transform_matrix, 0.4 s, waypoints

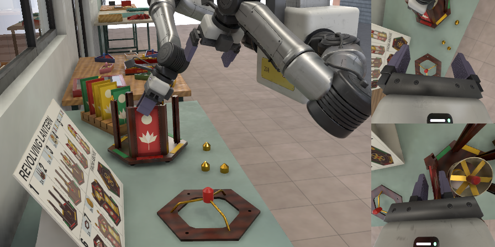R 537 10 176, 55 -10 -83, -17 -98 0, 27. L 402 194 350, 23 -54 -81, -97 -4 -24, 94. Base. Camera 768 1149 548, -28 -90 -35, -95 31 -3
right matrix: 0.820 -0.175 0.546 0.537 -0.145 -0.985 -0.097 0.010 0.554 0.000 -0.832 0.176; gripper: 0.027
left matrix: -0.101 -0.969 0.226 0.402 -0.842 -0.038 -0.538 0.194 0.530 -0.245 -0.812 0.350; gripper: 0.094
base: 0.000 0.000 0.000

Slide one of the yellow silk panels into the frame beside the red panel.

right matrix: 0.827 -0.117 0.551 0.539 -0.097 -0.993 -0.065 -0.003 0.554 0.000 -0.832 0.245
